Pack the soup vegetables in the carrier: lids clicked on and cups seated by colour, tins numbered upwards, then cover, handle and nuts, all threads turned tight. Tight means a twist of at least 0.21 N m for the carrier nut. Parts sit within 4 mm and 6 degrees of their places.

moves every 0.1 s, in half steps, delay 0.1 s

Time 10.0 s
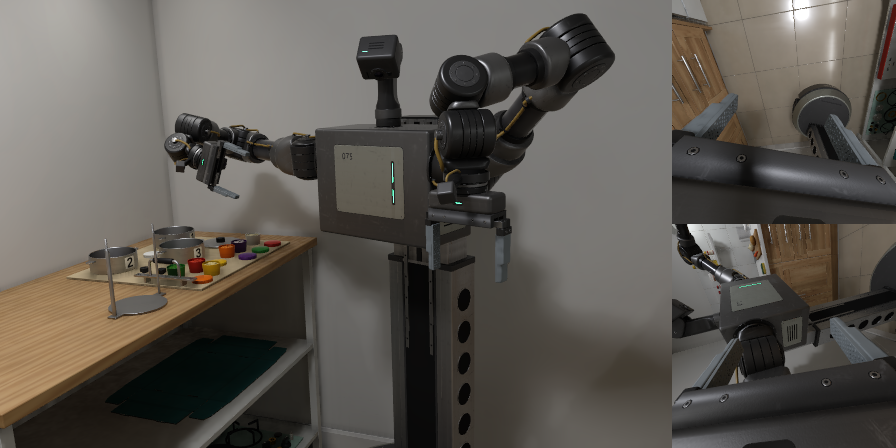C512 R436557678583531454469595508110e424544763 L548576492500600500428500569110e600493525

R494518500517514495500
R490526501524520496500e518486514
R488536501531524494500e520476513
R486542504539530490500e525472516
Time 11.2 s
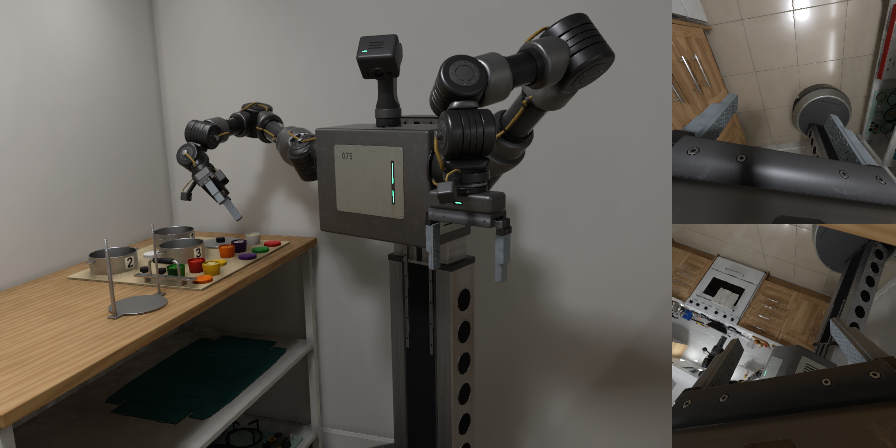C512 R425583684552564444527550582110e438523768 L548576492500600500428500569110e600493525

R462546551563568494500e517414469
R464540551559566497500e508416461
R464532551554564500500e502418452
R461524549550562503500e498420445
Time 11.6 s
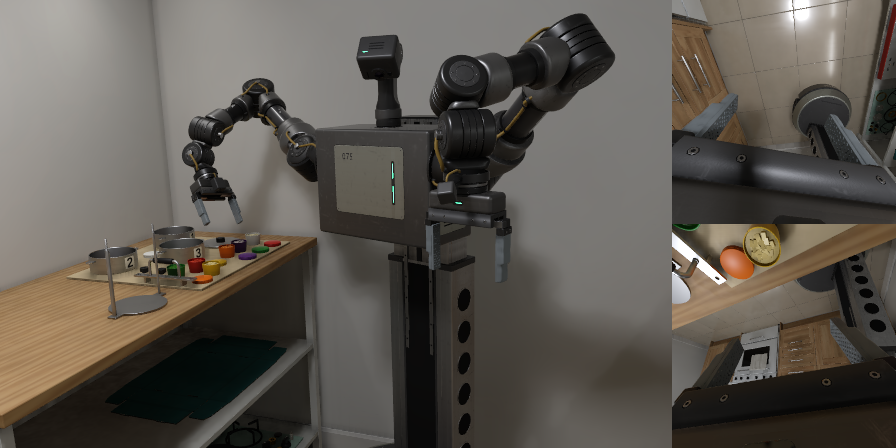C512 R417593694532585457567511573110e441506762 L548576492500600500428500569110e600493525

R462518545545558505500e493428440
R465514540541554508500e488436437
R468510535536548509500e486444438
R471506530530542513500e486452440
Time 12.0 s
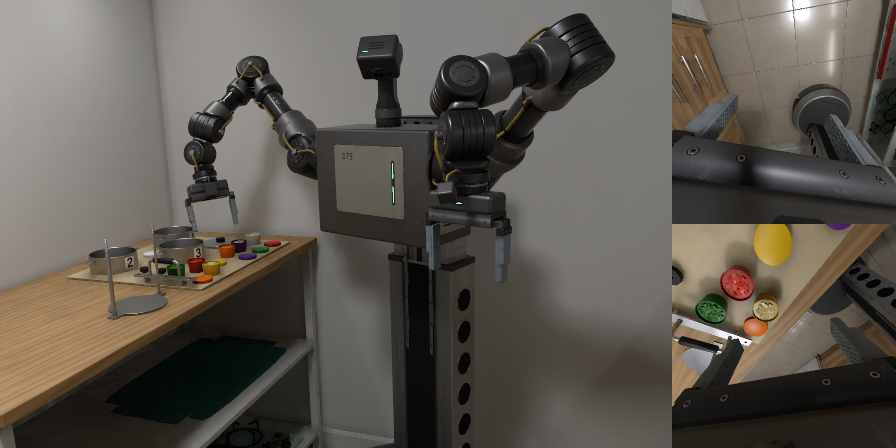C512 R410598704516596478592494540110e440491750 L548576492500600500428500569110e600493525

R473502524526536512500e486462446
R478502518521530511500e487470450
R483502515515522509500e487478458
R486500510510516508500e492482469
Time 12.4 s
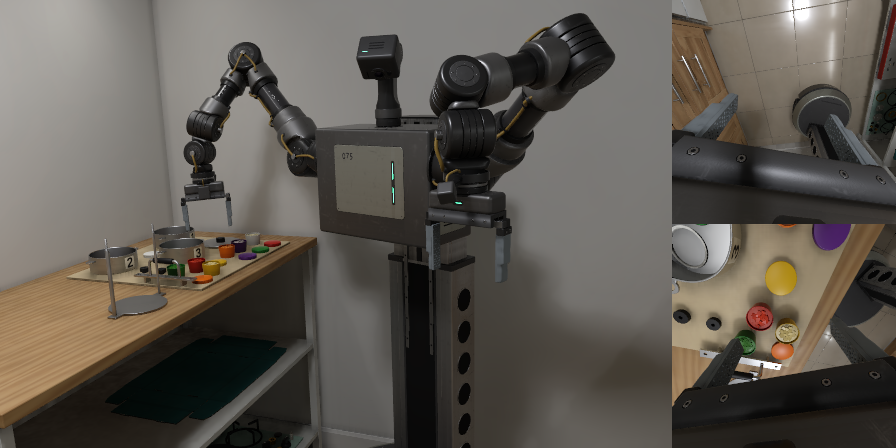C512 R404599709504600495599497513110e436482738 L548576492500600500428500569110e600493525

R491500506507510504500e493490479
R495500503503506503500e497496490
hold
R500500500500500500500
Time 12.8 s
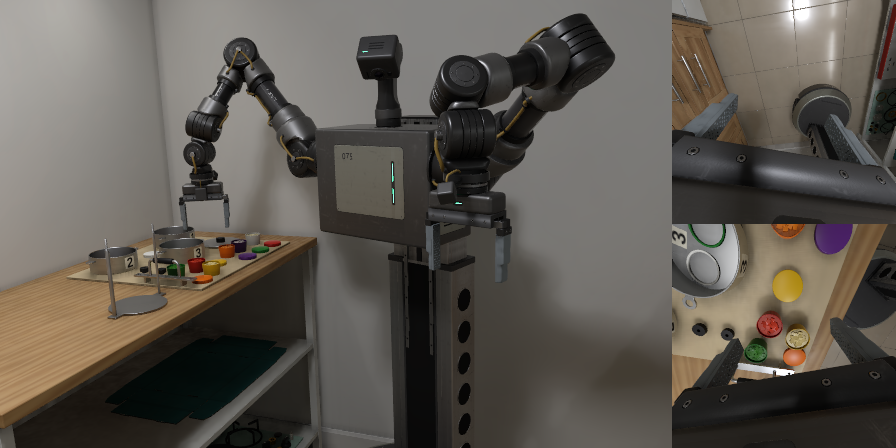C512 R402599710500600500600500504110e435480733 L548576492500600500428500569110e600493525

hold
hold
R502510506500500500460e497516521
R505524513500500500460e492534539
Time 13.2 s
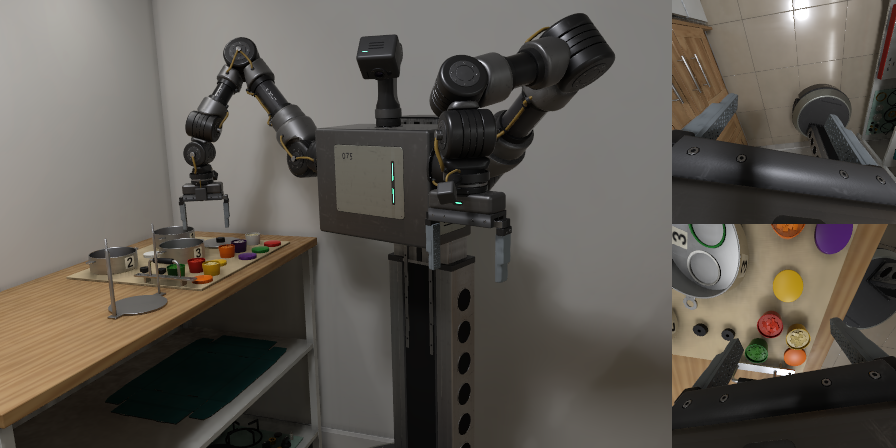C512 R402599710500600500600500504110e435480733 L548576492500600500428500569110e600493525

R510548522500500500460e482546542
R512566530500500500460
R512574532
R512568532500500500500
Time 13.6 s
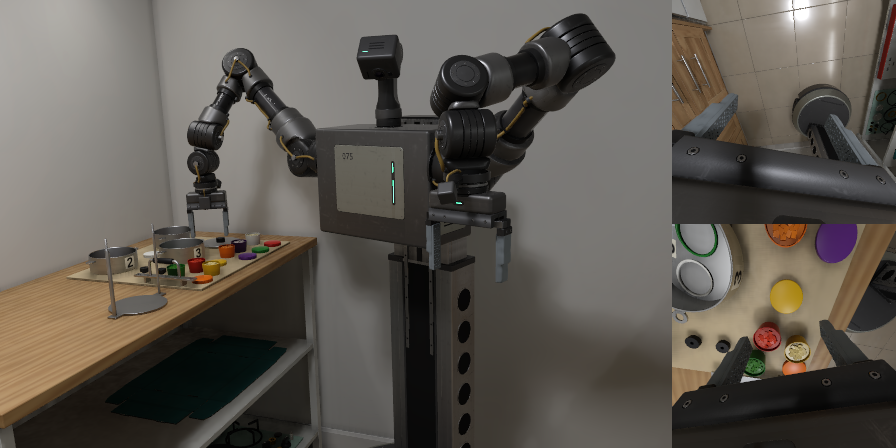C512 R404608714500600500600500504079e431488741 L548576492500600500428500569110e600493525

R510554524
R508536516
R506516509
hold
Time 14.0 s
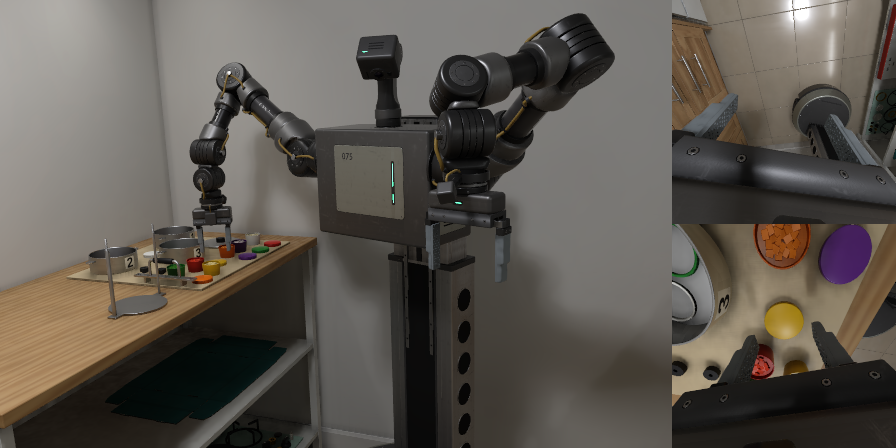C512 R406619720500600500600500504068e427497746 L548576492500600500428500569110e600493525

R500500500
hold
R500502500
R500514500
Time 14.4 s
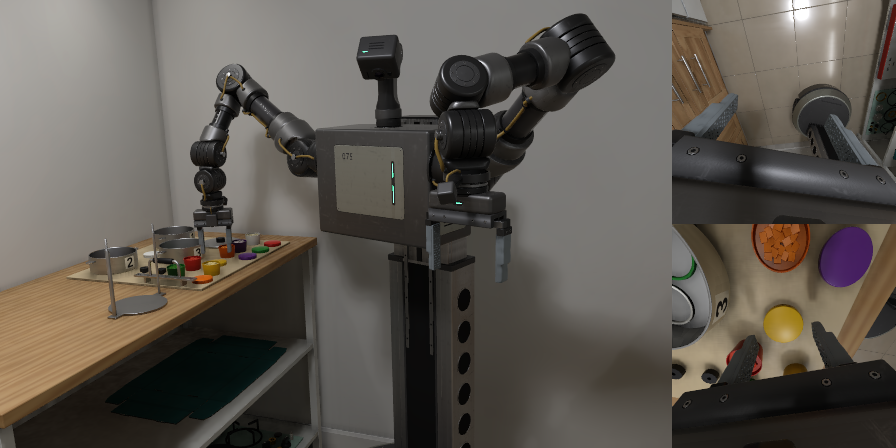C512 R406620720500600500600500504068e427498746 L548576492500600500428500569110e600493525

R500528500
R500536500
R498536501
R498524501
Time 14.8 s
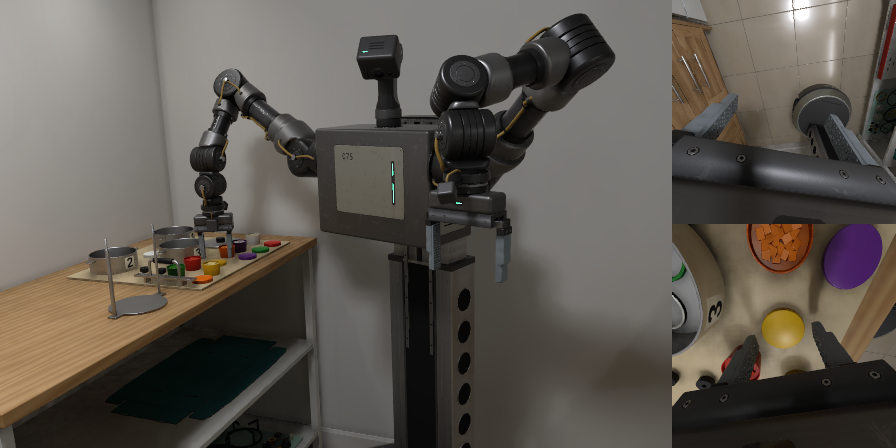C512 R406625720500600500600500504068e424502747 L548576492500600500428500569110e600493525

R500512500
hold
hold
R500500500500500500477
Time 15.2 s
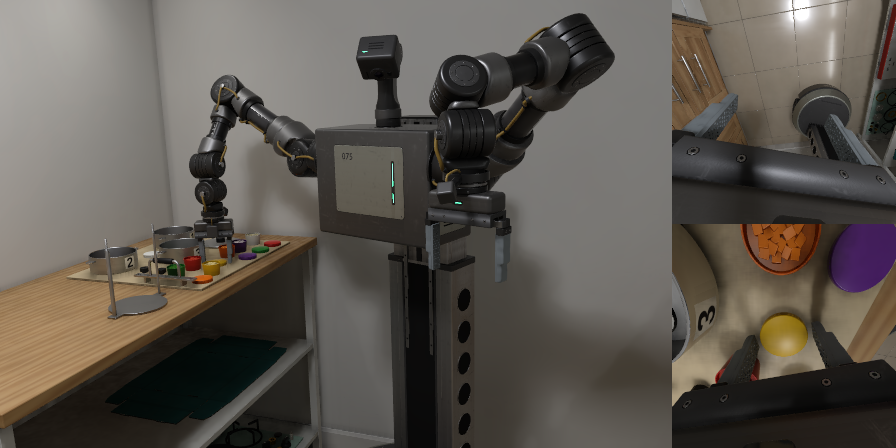C512 R406628720500600500600500504068e422505748 L548576492500600500428500569110e600493525

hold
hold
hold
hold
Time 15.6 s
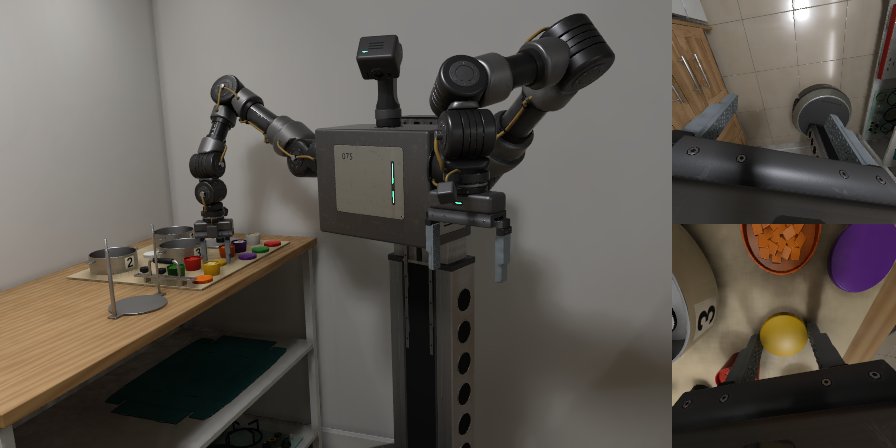C512 R406628720500600500600500504056e422505748 L548576492500600500428500569110e600493525

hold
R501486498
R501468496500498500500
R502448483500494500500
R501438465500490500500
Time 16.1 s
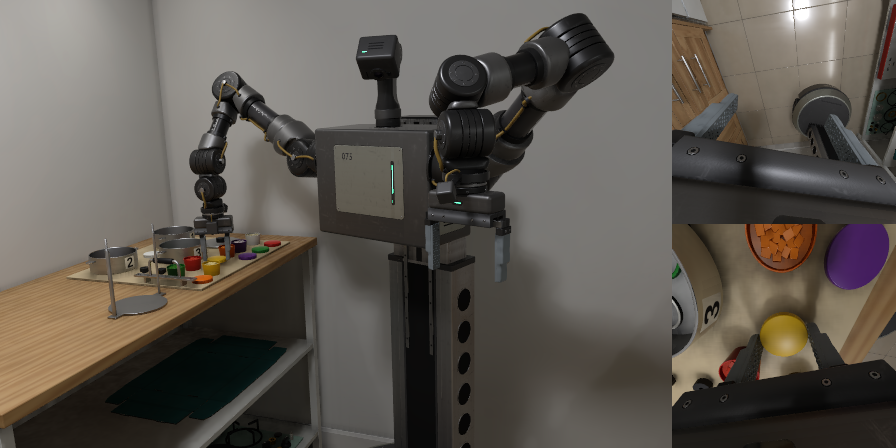C512 R406624719500600500600500505056e424503747 L548576492500600500428500569110e600493525

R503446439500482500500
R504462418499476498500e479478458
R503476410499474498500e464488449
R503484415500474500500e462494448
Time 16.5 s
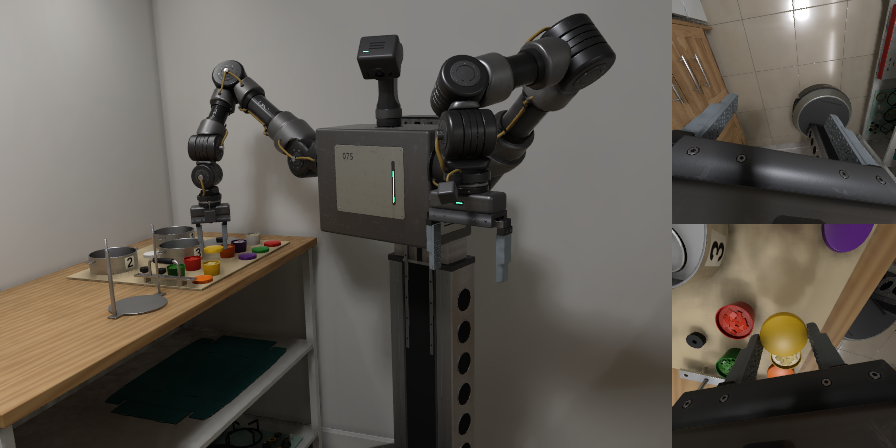C512 R407614706500600500598499518056e424495741 L548576492500600500428500569110e600493525

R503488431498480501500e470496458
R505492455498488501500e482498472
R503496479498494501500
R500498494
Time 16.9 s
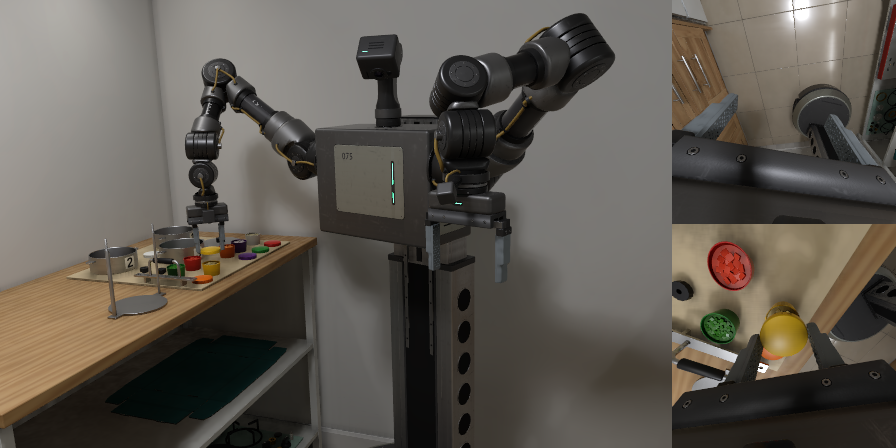C512 R407612693500600500595500531056e417494732 L548576492500600500428500569110e600493525

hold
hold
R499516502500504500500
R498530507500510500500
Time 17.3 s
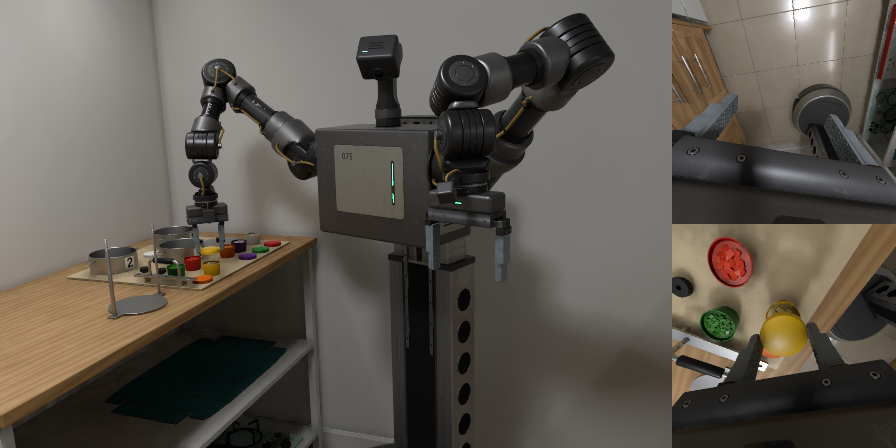C512 R407612693500600500595500531056e417494731 L548576492500600500428500569110e600493525

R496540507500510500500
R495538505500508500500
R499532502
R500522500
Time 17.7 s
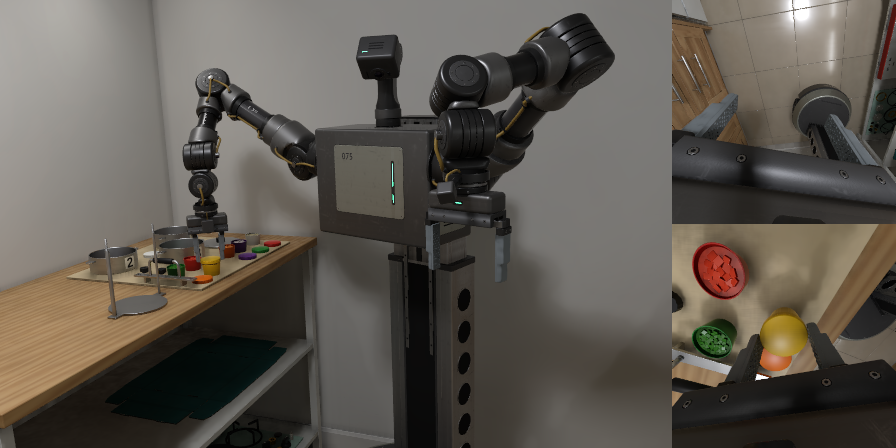C512 R406620694500600500597500525056e413501732 L548576492500600500428500569110e600493525

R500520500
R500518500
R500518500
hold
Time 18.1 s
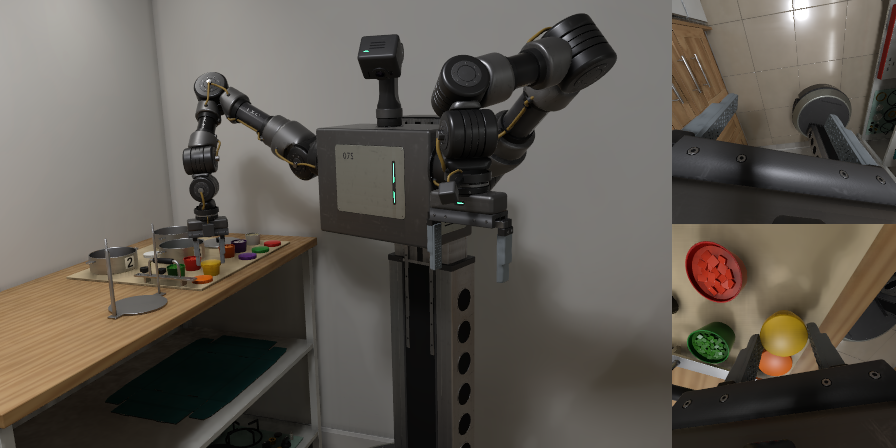C512 R406622694499600500597501525056e411504732 L549576492500600500428500569110e600493525

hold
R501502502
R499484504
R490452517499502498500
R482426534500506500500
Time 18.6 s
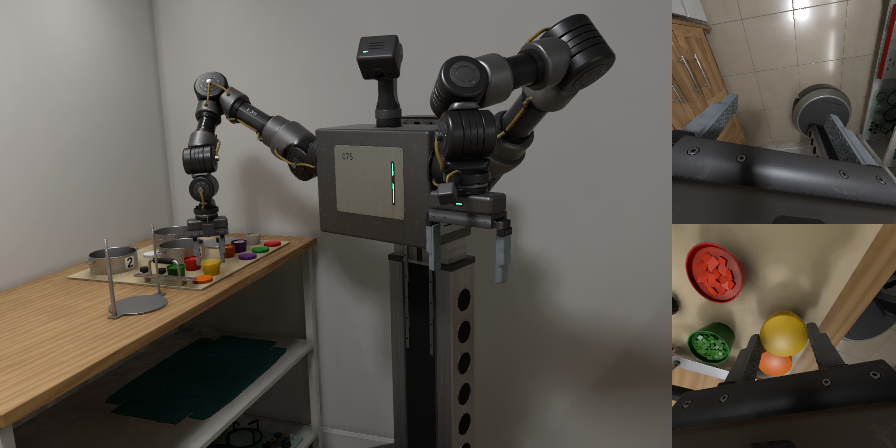C512 R406621694500600500597500525056e412503733 L548576492500600500428500569110e600493525

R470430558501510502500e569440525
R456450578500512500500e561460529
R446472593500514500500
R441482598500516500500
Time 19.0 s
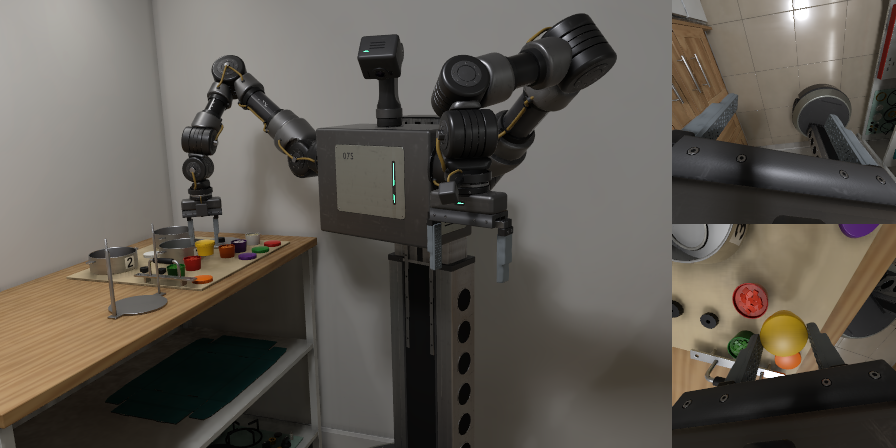C512 R400608705500600500598500519056e425491738 L549576492500600500428500569110e600493525

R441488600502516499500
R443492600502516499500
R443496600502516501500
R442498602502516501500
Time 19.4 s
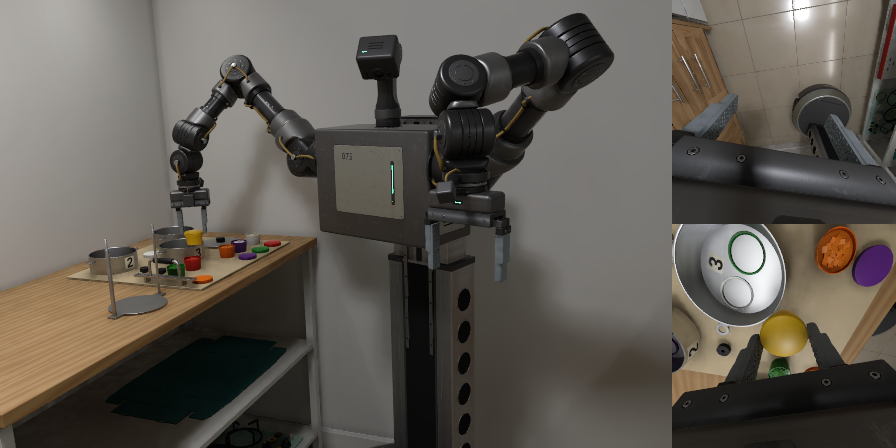C512 R388605726501600499600499507056e430492744 L548576492500600500428500569110e600493525

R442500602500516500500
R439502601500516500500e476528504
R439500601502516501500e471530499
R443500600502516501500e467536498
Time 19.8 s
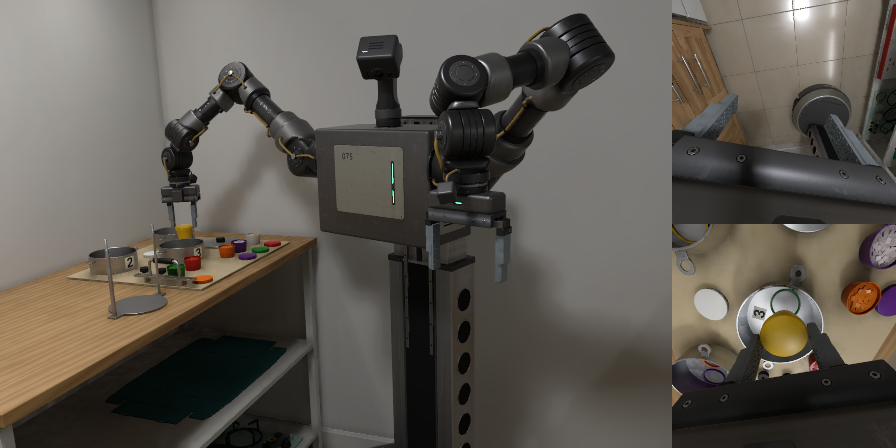C512 R376605747501600499600499496056e428497746 L548576492500600500428500569110e600493525

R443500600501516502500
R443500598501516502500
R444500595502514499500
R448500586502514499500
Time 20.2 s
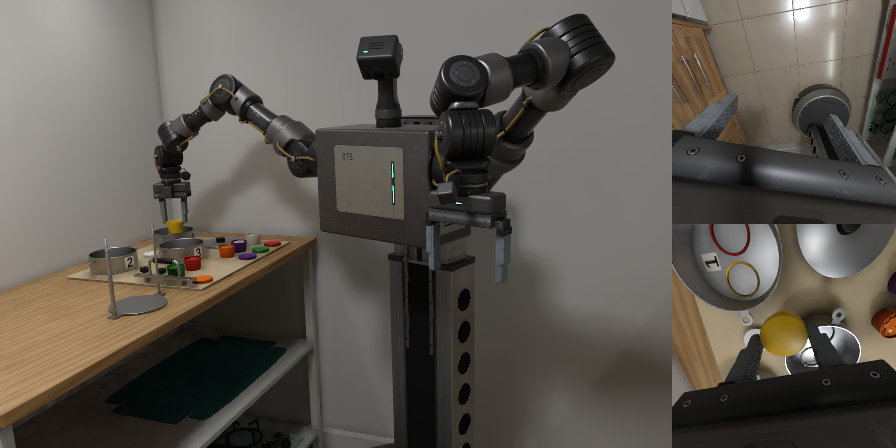C512 R364605768500600499599500484056e420506747 L548576492500600500428500569110e600493525

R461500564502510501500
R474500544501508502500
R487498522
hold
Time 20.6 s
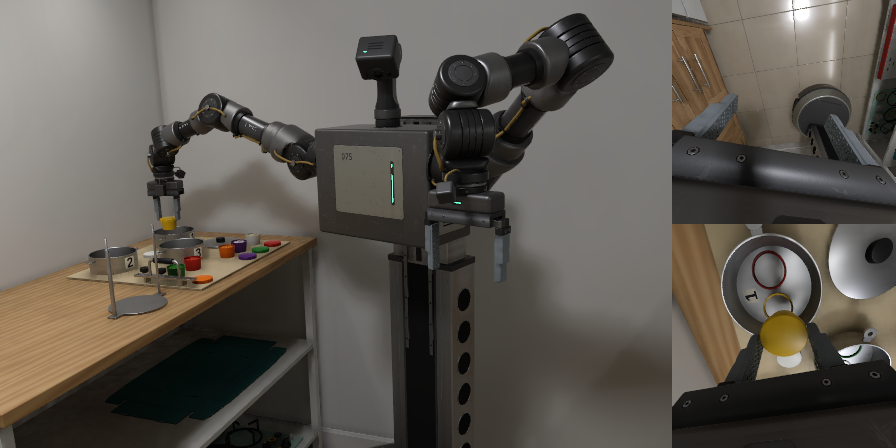C512 R356605782501600500597499477056e412518745 L548576492500600500428500569110e600493525

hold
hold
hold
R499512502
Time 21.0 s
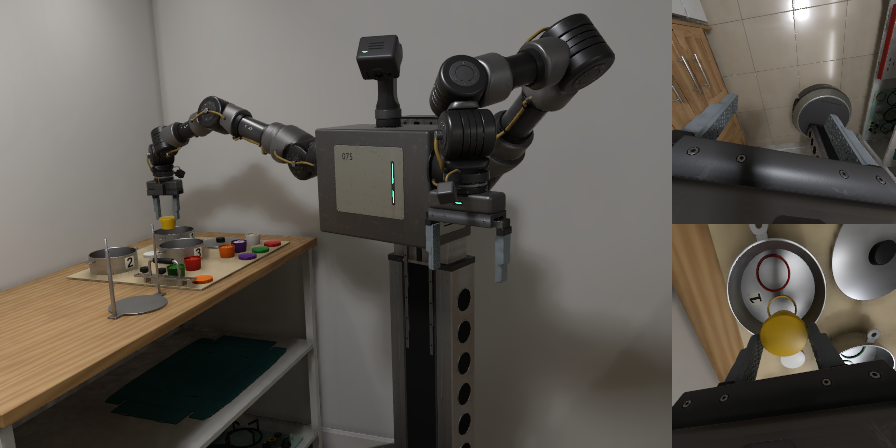C512 R355605783500600499597500476056e412519745 L548576492500600500428500569110e600493525

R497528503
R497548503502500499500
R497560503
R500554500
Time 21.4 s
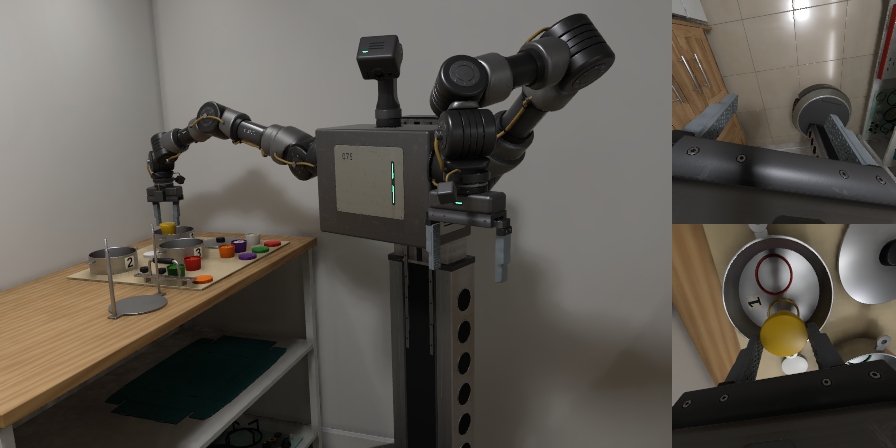C512 R354612784501600500597499476056e411523745 L548576492500600500428500569110e600493525

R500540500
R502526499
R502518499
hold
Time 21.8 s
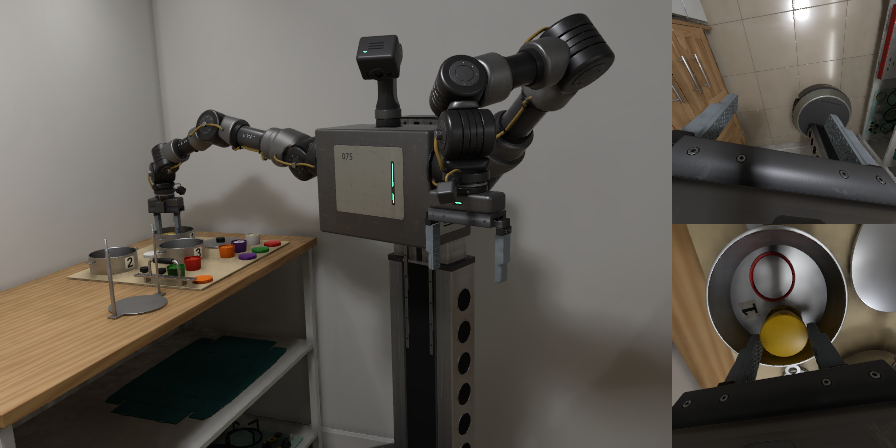C512 R354620784500600500597500476056e409529746 L548576492500600500428500569110e600493525

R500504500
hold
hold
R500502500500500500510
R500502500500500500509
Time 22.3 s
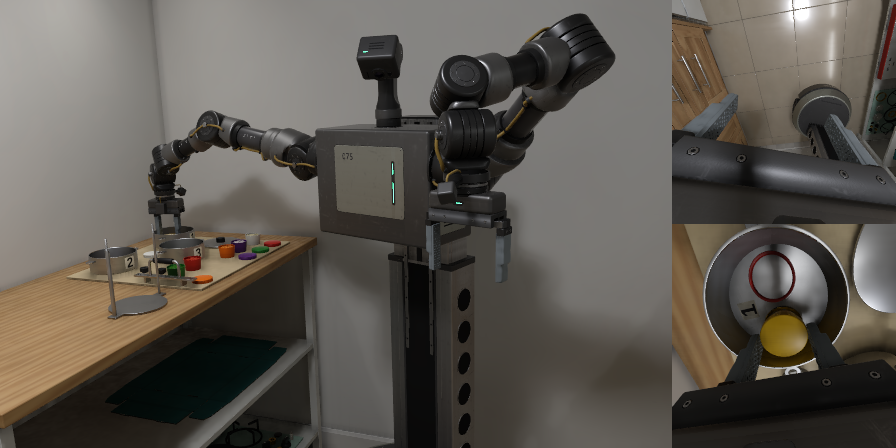C512 R354621784500600500597500476056e409530746 L548576492500600500428500569110e600493525

hold
hold
R500490500
R500476500
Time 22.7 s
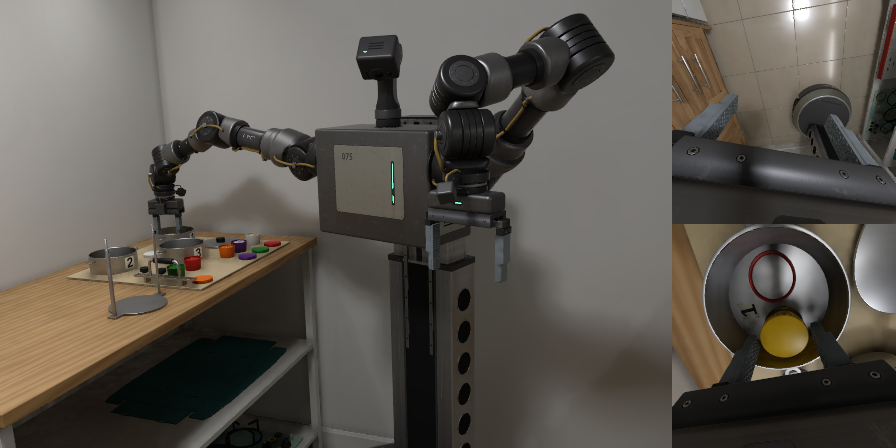C512 R354621784500600500597500476065e409530747 L548576492500600500428500569110e600493525

R502456499
R508438498500498500500
R524440498500494500500
R550458495500486500500
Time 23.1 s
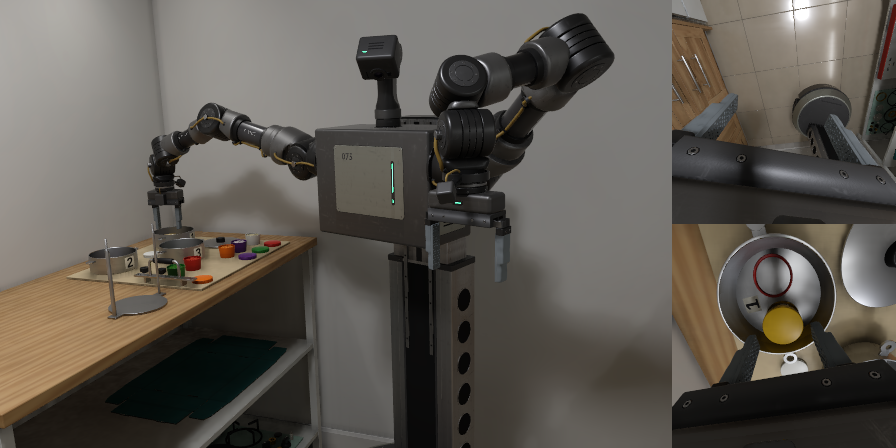C512 R355611783500600500597500477065e411524746 L548576492500600500428500569110e600493525

R579480494500480500500
R601492492500474500500
R613500491500472500503e580428529
R617502488499472498500
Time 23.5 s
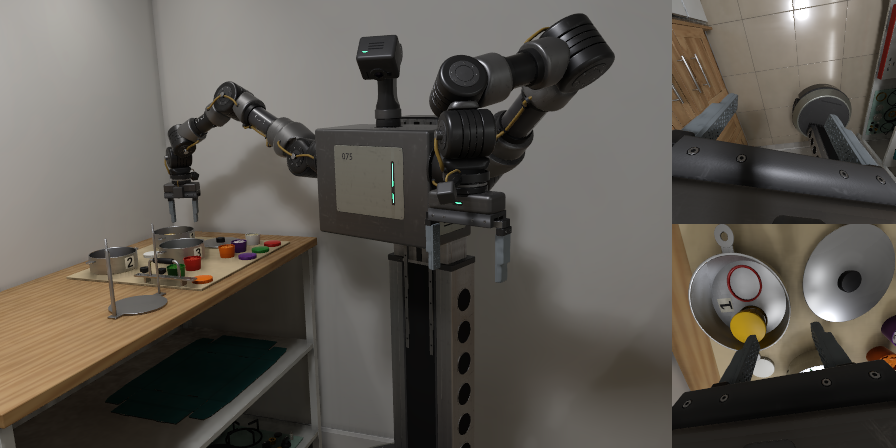C512 R372608782500600501600501493065e423509752 L548576492500600500428500569110e600493525

R616504486499472498500
R614504487499472498500
R615506489499472498500
R615508491498472499500
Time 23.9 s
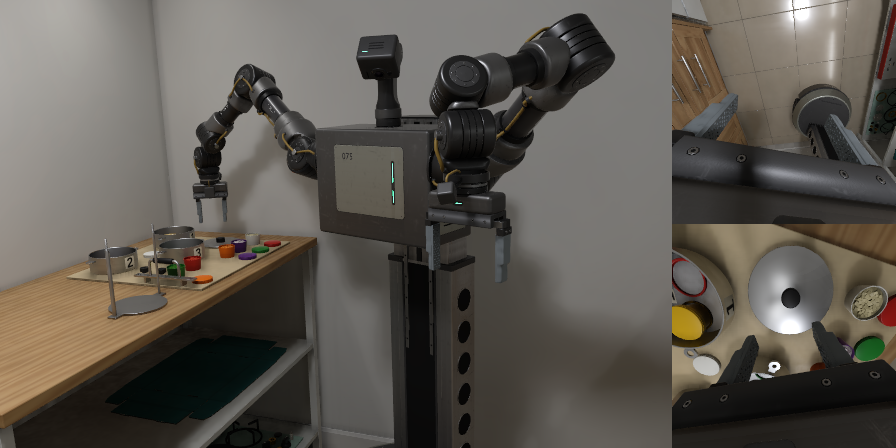C512 R396608779500600501599500513068e439497755 L548576492500600500428500569110e600493525

R615510491498470501500
R613510489500472500500
R615510489499472498500
R613508489499472498500
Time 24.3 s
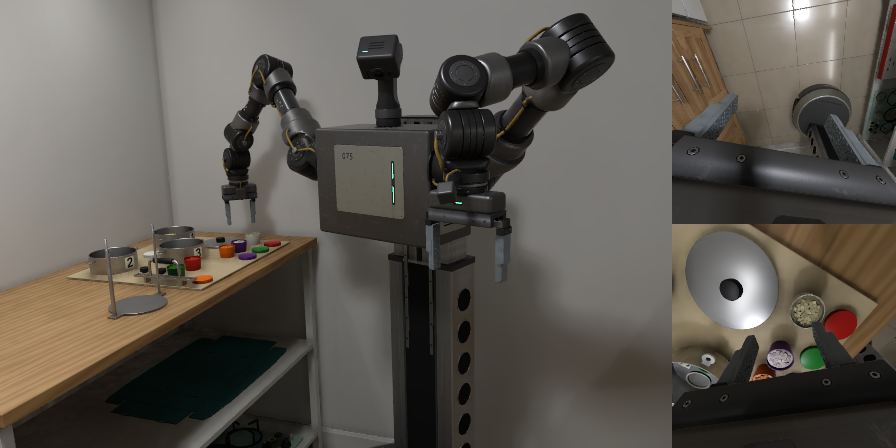C512 R421611777500600501594500533068e453490757 L548576492500600500428500569110e600493525

R599516491500474500500
R580528491500480500500e516500504
R557538496499486498500e487510505
R531538498499492498500e482520511
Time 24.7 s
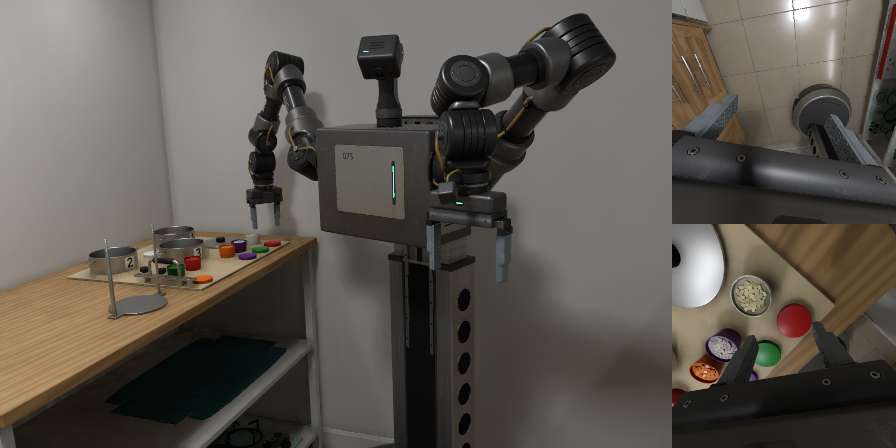C512 R440615775499600500588500548068e462488758 L549576492500600500428500569110e600493525

R510530499
hold
R502502501
hold
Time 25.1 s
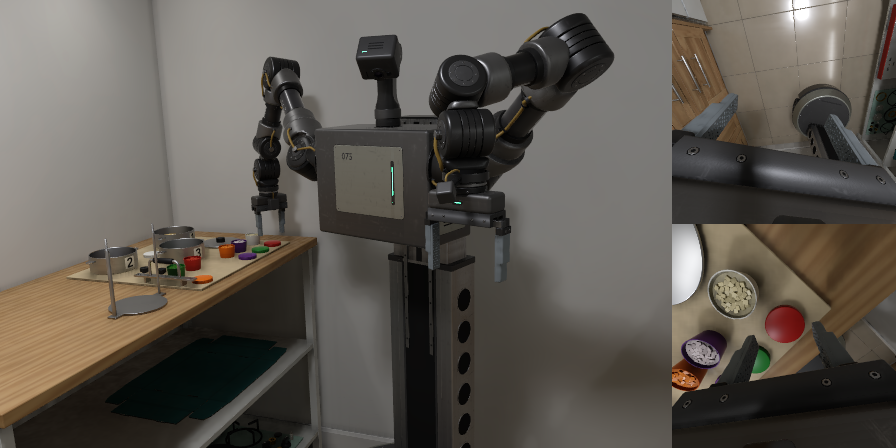C512 R442620775500600500586500550068e460491760 L548576492500600500428500569110e600493525

hold
R499516498
R502530499
R502538499
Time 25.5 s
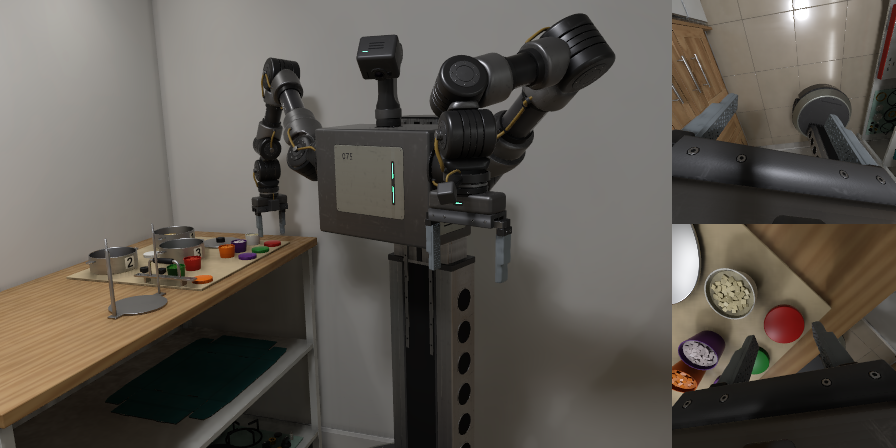C512 R442622775500600500586500550068e459492760 L548576492500600500428500569110e600493525

R501536502
R500526500
R500512500
R500502500
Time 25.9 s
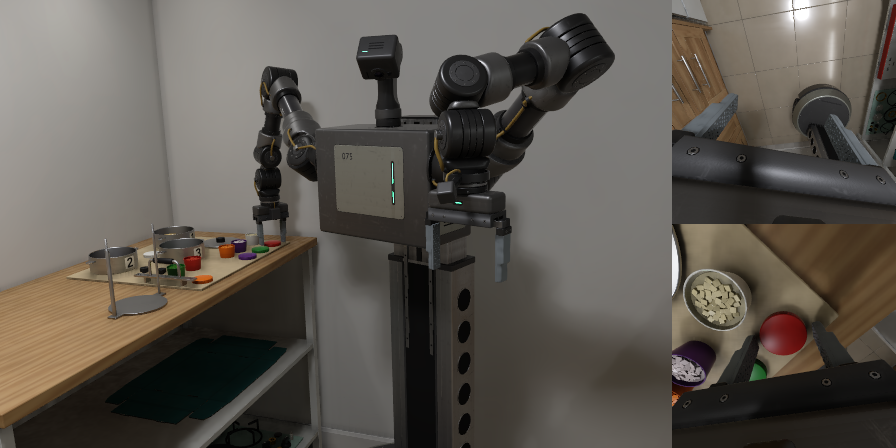C512 R443628775500600500586500550068e457498764 L548576492500600500428500569110e600493525

R500500500
R500500500500500500477
hold
hold
hold
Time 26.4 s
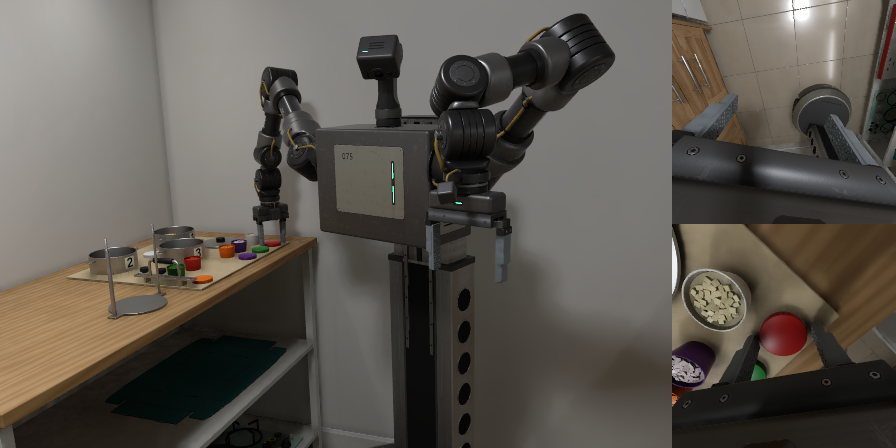C512 R443628775500600500586500550058e457498764 L548576492500600500428500569110e600493525

R500500500
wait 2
R497486497
R494472491500502500500
R481456476500506500500
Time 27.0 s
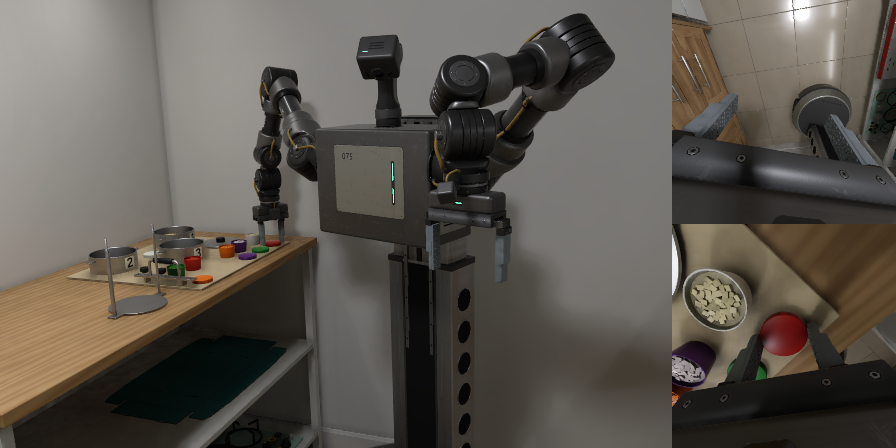C512 R442628775500600500586500550056e457497764 L548576492500600500428500569110e600493525

R469448459500508500500
R462454448500510500500
R457468445500512500500
R448482435500514500500
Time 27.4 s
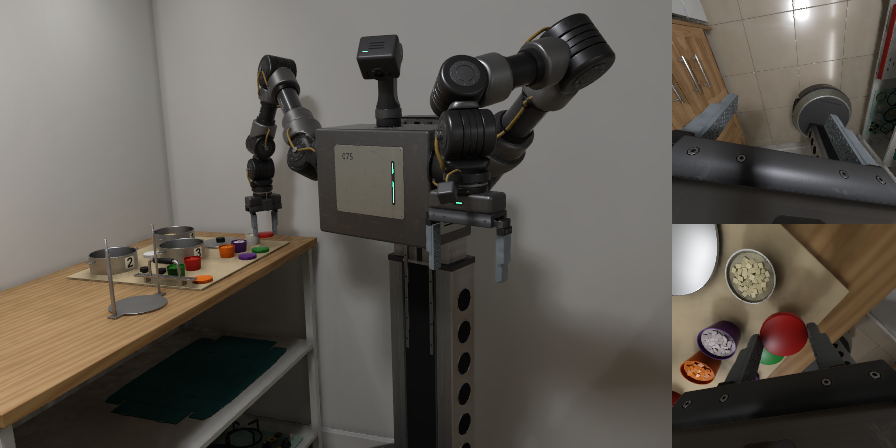C512 R437618768500600500589500546056e456489757 L548576492500600500428500569110e600493525

R439490425500516500500
R433494416498518501500
R430494413498518501500
R432494412500518500500
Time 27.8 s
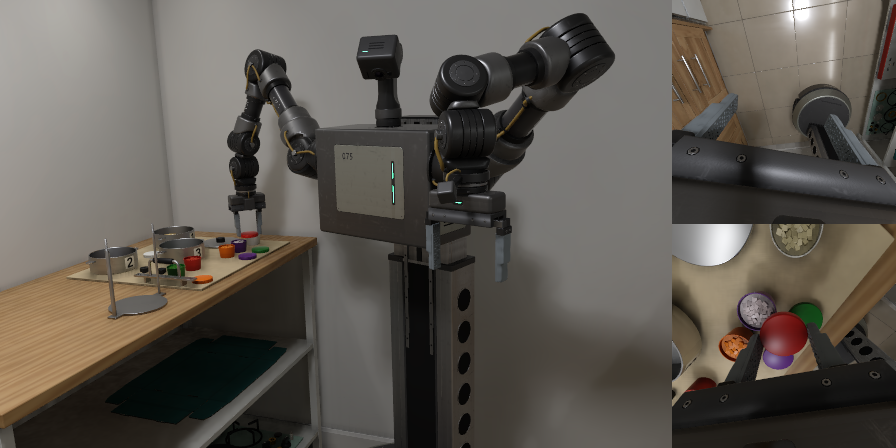C512 R425615753500600501594500535056e447486750 L548576492500600500428500569110e600493525

R432494412500518500500
R432494414498518501500
R432494414498518501500
R432492412500518500500
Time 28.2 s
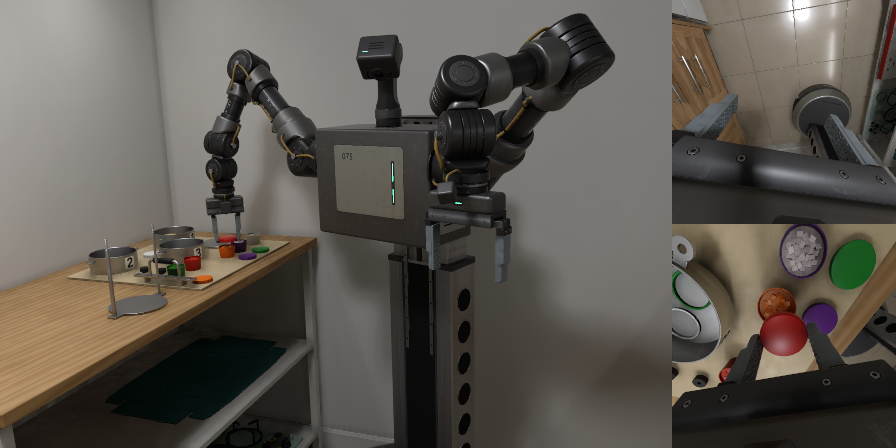C512 R410614735500600500597499523056e436487743 L548576492500600500428500569110e600493525

R432494414500518500500
R436494420498516501500e452510457
R441494424499516502500
R456494443501512502500
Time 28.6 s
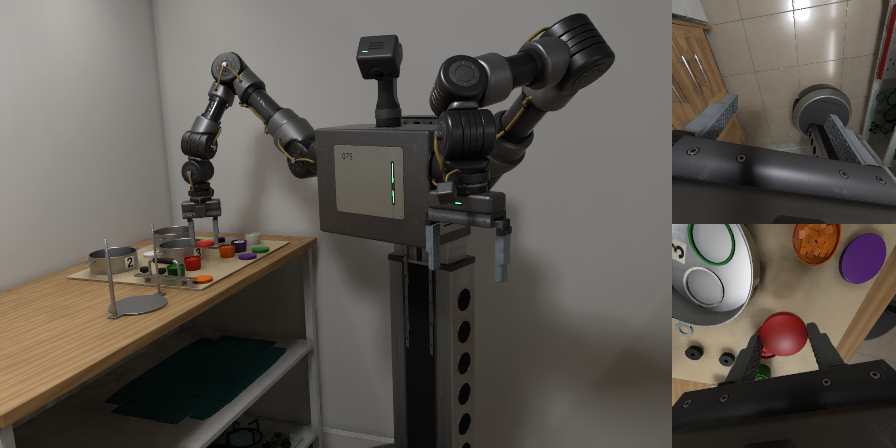C512 R396613717501600500599499510056e424489735 L548576492500600500428500569110e600493525

R470496464500508500500
R485498483
hold
hold
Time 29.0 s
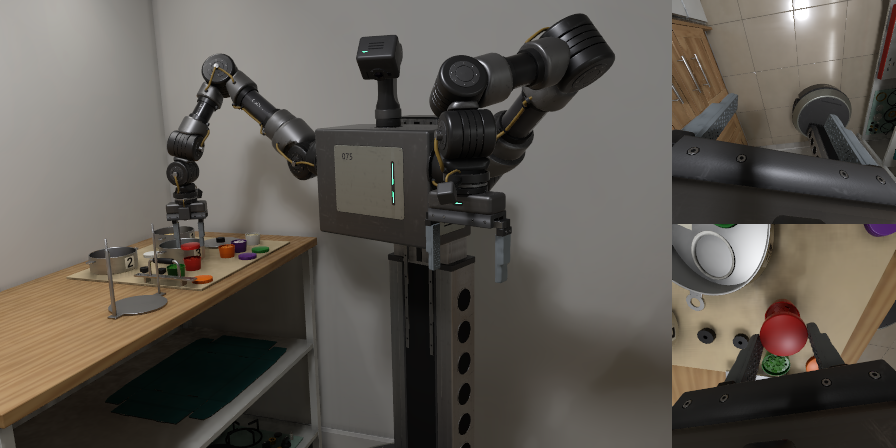C512 R389612709501600501600499504056e419491730 L548576492500600500428500569110e600493525

hold
R502514506500504500500
R501530510500510500500
R501540510500510500500
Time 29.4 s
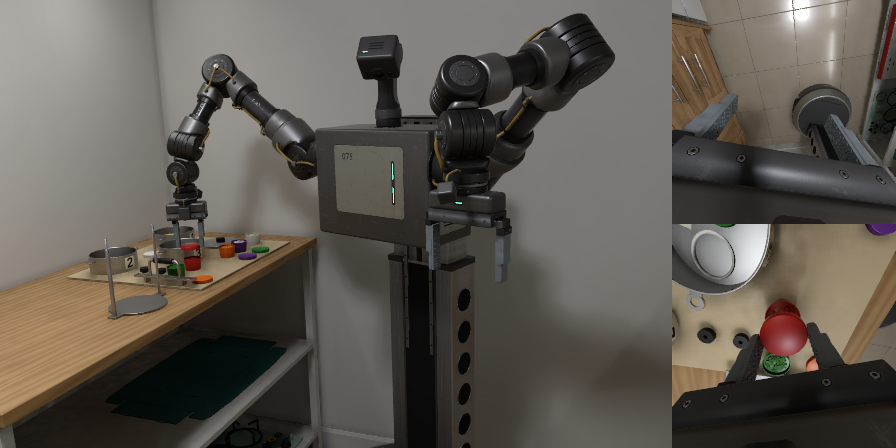C512 R390613709501600500600499503056e419491730 L548576492500600500428500569110e600493525

R500538508501508502500
R499532504
R501522502
R502518499
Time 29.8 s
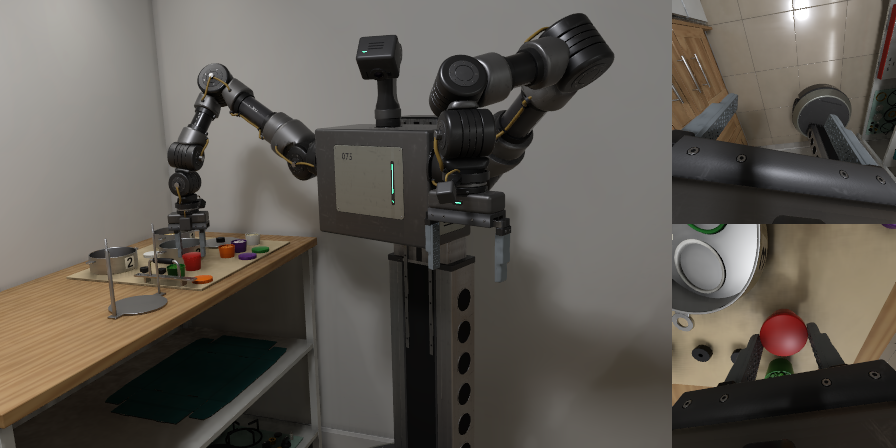C512 R389620710500600500600500497056e415497732 L548576492500600500428500569110e600493525

R502518499
hold
R500518500
hold
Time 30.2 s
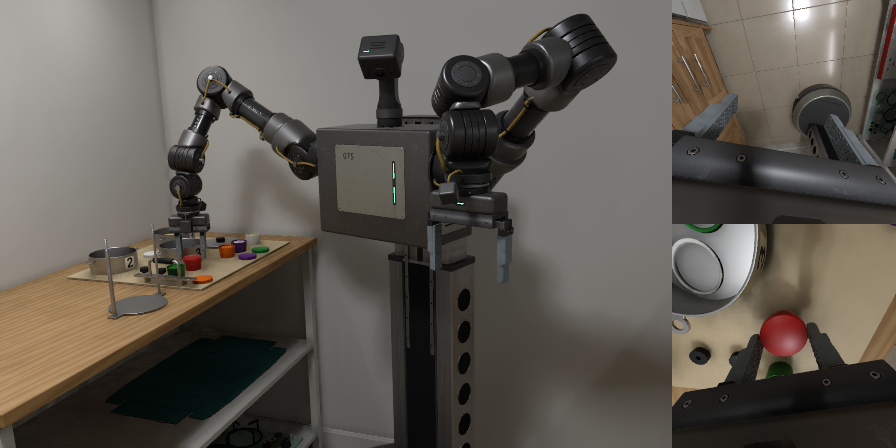C512 R390622710499600501600501497056e414499733 L549576492500600500428500569110e600493525

hold
R500502500498500499500
R501482502
R496448509e534454495
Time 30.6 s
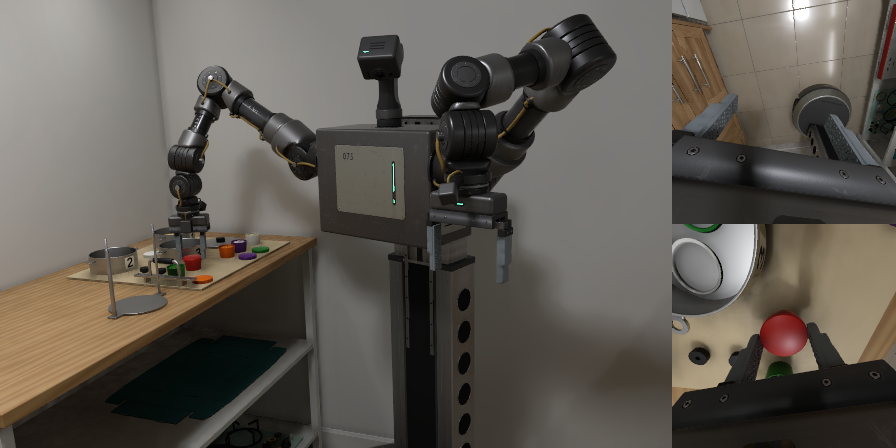C512 R390621710500600500600500497056e414499733 L548576492500600500428500569110e600493525

R493418522501502502500e550434493
R488414540e556440500
R482432558500504500500e548460510
R470464582499506498500e530486519
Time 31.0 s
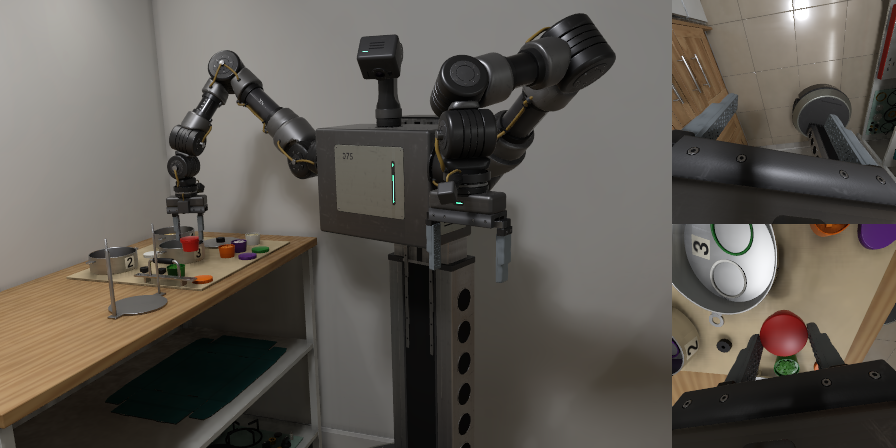C512 R388606716499600500600501496056e423488732 L549576491500600500428500569110e600493525

R462488599500508500500e515506525
R460502610500508500500e503518526
R462500607500506500500
R462498609500506500500
